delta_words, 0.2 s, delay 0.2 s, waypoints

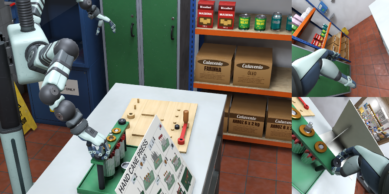R -186 849 1180, 1 100 0, 97 -1 -23, 26, tips 13 19 105, 20 58 106, 5 57 105, -8 34 55. L -246 765 2236, 0 100 0, -93 0 -36, 81, tips 13 10 103, 18 -89 104, 3 -89 105, -11 -90 102. Base. Camera 1013, -1 47 88, 100 3 0

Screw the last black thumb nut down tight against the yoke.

R right 1 cw 25 close 18t503526491i498486495m500489495r500500497 L down 1 away 1 tipaway 0 B500500500
